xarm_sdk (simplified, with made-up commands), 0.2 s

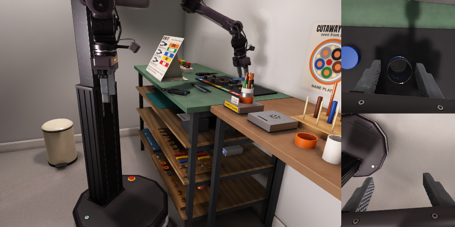R 230 -283 983, 0 0 -100, 50 -87 0, 75. L 457 614 909, 21 22 -95, 74 -68 1, 53. Base. Camera 731 -816 1187, -44 83 -35, 88 48 2
right.set_servo_cartesian([230.1, -283.3, 982.6, 179.9, -0.2, 29.9])
right.set_gripper_position(578)
left.set_servo_cartesian([457.5, 613.7, 909.4, 179.7, -17.6, 47.6])
left.set_gripper_position(406)
base.move(0.0, 0.0, 0.0)

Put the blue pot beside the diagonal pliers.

right.set_servo_cartesian([229.4, -283.5, 982.6, 179.9, -0.2, 29.9])
left.set_servo_cartesian([461.0, 617.0, 894.3, 179.7, -17.8, 47.6])
base.move(0.1, -0.1, 0.0)
